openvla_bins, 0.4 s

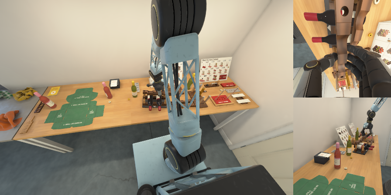R 132 -54 960, 23 48 85, 1 -87 49, 23, tips 0 -24 175, 30 20 178, 0 22 178, -30 20 177. Base. Camera 922, 0 -62 -78

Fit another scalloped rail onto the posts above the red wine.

99 126 143 128 128 128 13 128 128 128 128 128 128 128 127 128 128 128 128 128 128 128
